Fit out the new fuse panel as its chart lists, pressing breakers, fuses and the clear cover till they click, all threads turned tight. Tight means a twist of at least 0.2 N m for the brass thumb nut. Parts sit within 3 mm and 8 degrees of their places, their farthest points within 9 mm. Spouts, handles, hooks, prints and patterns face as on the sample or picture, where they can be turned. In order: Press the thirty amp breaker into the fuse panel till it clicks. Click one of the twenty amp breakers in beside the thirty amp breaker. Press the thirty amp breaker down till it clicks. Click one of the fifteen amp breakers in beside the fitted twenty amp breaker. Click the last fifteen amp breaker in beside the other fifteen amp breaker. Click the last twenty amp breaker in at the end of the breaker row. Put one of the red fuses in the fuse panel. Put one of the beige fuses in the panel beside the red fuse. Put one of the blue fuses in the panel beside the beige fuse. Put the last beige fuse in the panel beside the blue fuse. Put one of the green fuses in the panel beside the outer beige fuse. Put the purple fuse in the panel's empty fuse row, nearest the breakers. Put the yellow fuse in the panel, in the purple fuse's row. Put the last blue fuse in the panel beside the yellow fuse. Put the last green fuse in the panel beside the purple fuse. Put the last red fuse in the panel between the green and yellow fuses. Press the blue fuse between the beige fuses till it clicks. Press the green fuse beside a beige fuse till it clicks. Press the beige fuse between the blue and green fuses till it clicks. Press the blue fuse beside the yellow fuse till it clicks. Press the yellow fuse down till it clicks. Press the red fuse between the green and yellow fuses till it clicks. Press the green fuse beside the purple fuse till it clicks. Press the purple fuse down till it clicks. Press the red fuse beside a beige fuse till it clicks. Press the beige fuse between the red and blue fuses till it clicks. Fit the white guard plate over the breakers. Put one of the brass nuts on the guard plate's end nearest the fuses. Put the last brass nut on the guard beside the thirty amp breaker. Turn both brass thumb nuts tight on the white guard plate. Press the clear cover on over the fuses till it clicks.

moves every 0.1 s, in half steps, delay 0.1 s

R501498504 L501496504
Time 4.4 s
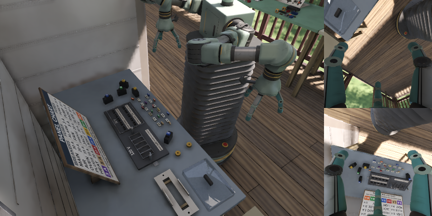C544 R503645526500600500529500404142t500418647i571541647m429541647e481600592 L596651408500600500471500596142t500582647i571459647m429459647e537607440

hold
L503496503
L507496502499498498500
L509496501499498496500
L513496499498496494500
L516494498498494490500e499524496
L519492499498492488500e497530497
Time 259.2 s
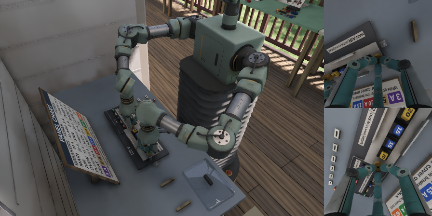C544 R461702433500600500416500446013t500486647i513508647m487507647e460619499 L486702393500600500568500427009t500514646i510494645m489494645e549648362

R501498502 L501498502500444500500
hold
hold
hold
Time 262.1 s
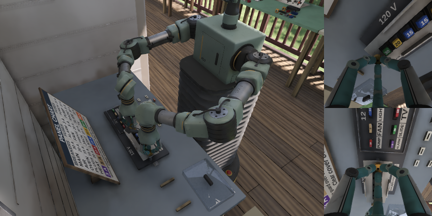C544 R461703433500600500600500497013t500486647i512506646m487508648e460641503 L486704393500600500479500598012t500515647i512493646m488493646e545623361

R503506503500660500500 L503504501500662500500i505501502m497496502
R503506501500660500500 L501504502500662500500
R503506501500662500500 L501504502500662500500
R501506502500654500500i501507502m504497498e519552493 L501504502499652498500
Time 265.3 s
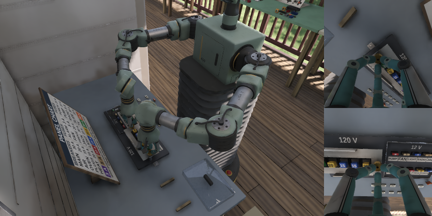C544 R461702433500600500483500599013t500486647i513508647m488507646e459626501 L486702393500600500413500451013t500515647i513493647m488493647e547634360

R501498502500350500500 L503498501498346501500
R501498502500350500500 L503498503500346500500
R501498502499350498500 L501498504500346500500
R501498504499350498500 L501498502500346500500
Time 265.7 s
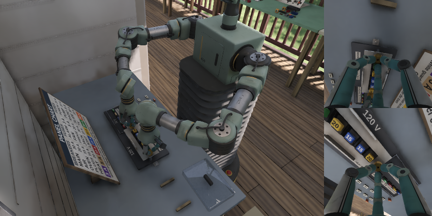C544 R461703433500600500416500554013t500486647i513508647m488507646e459622500 L486702393500600500479500402013t500515647i513493647m488493647e548639360

R501498504499350498500 L501498502500346500500
R503498503500350500500 L501498502500346500500
R501498504500350500500 L501498504500346500500
R501498502498350501500 L501500504500346500500
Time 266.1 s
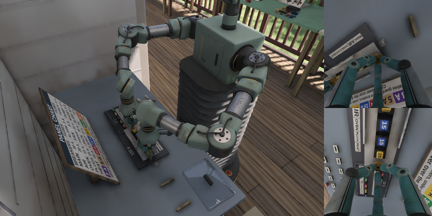C544 R461703433501600500403501475013t500486647i513508647m488507646e460619499 L486703393500600500560500420013t500515647i513493647m488493647e549646361

R501498502500376500500 L501500504500370500500
R501498502500420500500 L503498501500416500500
R501498502500460500500
R501498504
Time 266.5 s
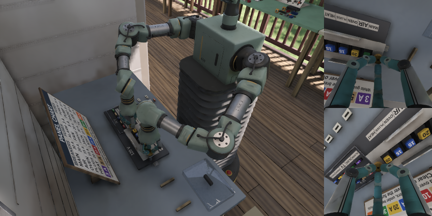C544 R461703432500600500443500418013t500486647i513508647m488507646e460617498 L486703393500600500598500480013t500515647i513493647m488493647e549651363

hold
hold
R501504504 L501506504
R503510503500508500500 L500512504498508501500
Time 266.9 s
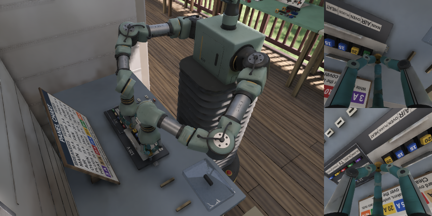C544 R461703433500600500449500414013t500486647i513508647m488507646e460617498 L486703393500600500599500487013t500515647i513493647m488493647e550652363

R503512503500548500500 L500512504498548501500
R503506501500596500500 L501506502500594500500
R501506504500632500500e497526503 L501506502499632498500
R500506504500650500500 L503506501499650498500m501498500
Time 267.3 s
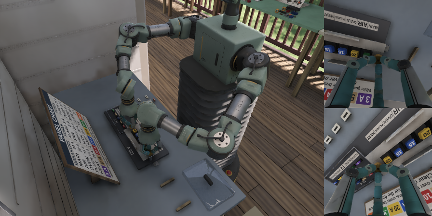C544 R461704432500600500432500426012t500486647i512506646m488508646e460618498 L486704393499600500594501467012t500515647i512493646m487495647e549651363

R500506504500656500500m499499501 L503506501499656498500m501497500
R500506504500658500500 L503506501499658498500
R501506504502658499500i500503501 L503506501499660498500
R501506504502658499500 L502506499500660500500m499497501
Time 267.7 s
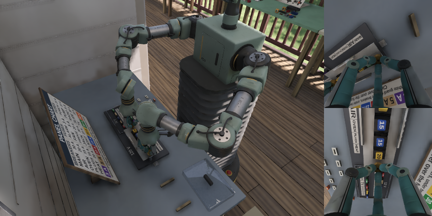C544 R461704432500600500400500500012t500486647i513505646m489507646e460621499 L486704393500600500539500408012t500515647i512493646m488494646e549644361

R501506504500658500500i500503502m498500502 L502506499500660500500
R501506504500658500500i500504502m497500502e498538505 L502506499500660500500
R501506504500660500500m497501502 L500506500498660501500
R501506504500660500500 L501506502500660500500i502501501
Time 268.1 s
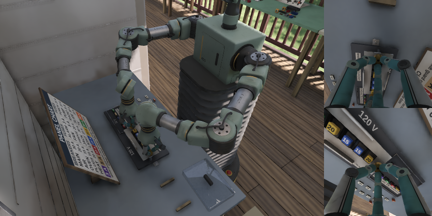C544 R461704432500600500435500576011t500486647i512506646m489507646e459624500 L486704393500600500455500411012t500515647i512492646m488493646e548638360

R501506504500660500500i501504501 L501506502500660500500
R501506504500658500500i501505501 L501506502500660500500
R501506504500658500500m496501501 L501506502500660500500
R501508504500658500500 L501506502500660500500m498498502
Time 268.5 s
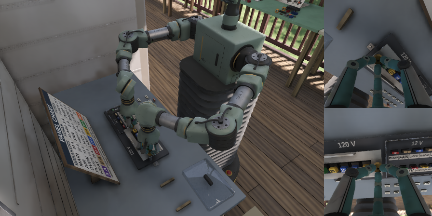C544 R461704432500600500516500599012t500486647i511507646m489507647e459629501 L486704393500600500403500477012t500515647i512492646m488493646e547632360

R501506504500658500500i502503502 L501506502500660500500i503502502
R503506503500658500500 L501506502500660500500
R503506503500658500500i503503502 L503506501500660500500
R503506501500660500500m497500502e507548502 L503506501500660500500m497498501
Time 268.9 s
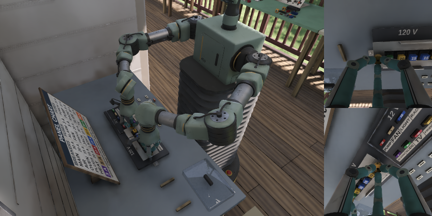C544 R461704433500600500585500552012t500486647i511507646m488507646e459633502 L486704393500600500420500560012t500515647i512492647m488492646e545626360

R503506501500660500500i504503502 L501506502500660500500
R501506502500660500500 L501506504500660500500i504502501
R501506504500658500500i504503502 L501506504500660500500m497498502
R501506504500658500500m496500502 L503506503499660498500
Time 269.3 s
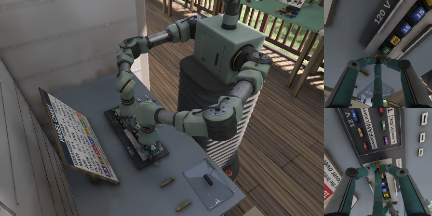C544 R461704432500600500595500469012t500486647i512507646m488507646e460639503 L486704393499600500495500600012t500515647i511493646m488493646e544622361

R501506504500658500500i504503502 L503506503499660498500
R501506504502660499500m495500502 L503506503499660498500i505502502
R501506504502660499500 L503506503501660497500
R501508504502652499500i504503502 L503506503501652497500
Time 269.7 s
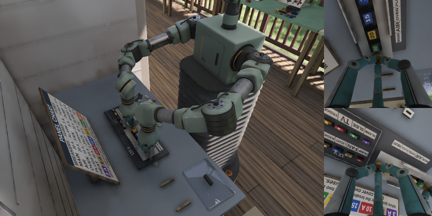C544 R461704432500600500538500407012t500486647i512508647m488508647e461645503 L485704393499600499573501568012t500515647i511493646m488493646e543618362

R501508504500610500500 L503506503499610498500
R501508504500564500500i504502502 L503506503499564498500i506501502m496498502
hold
Rm494499502
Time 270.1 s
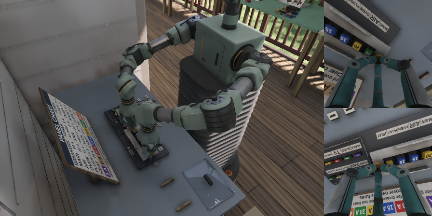C544 R461704432500600499473499404013t500486647i512508647m488508647e462650503 L485704393499600500600501509011t500515647i511494646m488493646e542615363

Li506500502
Lm496497502
hold
R501500504i505502502 L504500500i507500502
R501490504 L504488500m495497502
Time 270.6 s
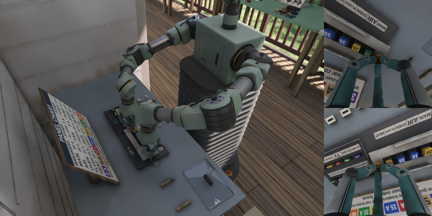C544 R461704432500600499469499405013t500486647i512508647m488508647e463650503 L485704393499600500600501504012t500515647i512493646m488493646e542615363

R501484504502474499500m493499501 L503484501500474500500i507499502
R501484504500428500500i499499499 L503484503500428500500i503499501m499500501
R503488503500386500500i497498498m502500499 L501488504500384500500i497499499m502502499
R503494503500360500500i496498498m505501499 L503494503500358500500i495500499
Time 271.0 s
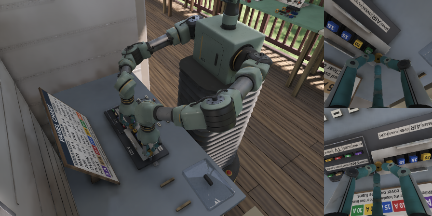C544 R461702433500600500489500401018t500486647i516509648m482506648e462648503 L486702393500600500597500525018t500515647i518493648m484491648e543614363

R501496502500348500500 L503498503500346500500m503502499
R501498502499344498500e494468496 L501498502501342502500i497500499m502501499
R499498503499344498500 L501498502501340502500
R501500504499344498500 L501498502500340500500
